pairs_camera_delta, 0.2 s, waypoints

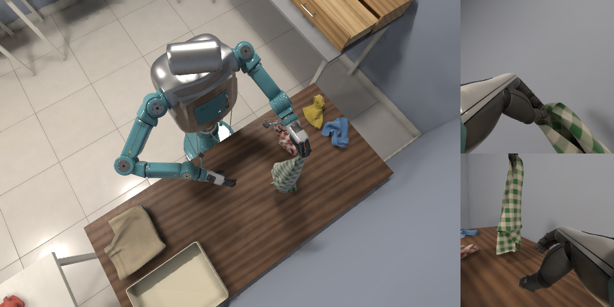R -9 118 1286, 58 -1 81, 71 49 -50, 70, tips 15 4 124, 21 89 125, 4 89 126. L 293 5 1006, 35 79 50, -36 -38 85, 0, tips 14 -34 125, 17 -47 124, 5 -48 126. Base. Camera 1487, 0 -29 -96

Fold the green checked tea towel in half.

R: position x=+0 y=+0 z=+0 grip=-1 thumb thumb_x=+0 thumb_y=+1 thumb_z=+0 index index_x=+0 index_y=+0 index_z=+0 middle middle_x=+0 middle_y=+0 middle_z=+0 | L: position x=-15 y=-14 z=-44 rotation rx=-4.0 ry=+2.7 rz=+0.2 thumb thumb_x=+3 thumb_y=-23 thumb_z=-8 index index_x=+2 index_y=+12 index_z=-5 middle middle_x=+0 middle_y=+8 middle_z=-4 | base forward=+0 left=+0 turn_left=+0.0
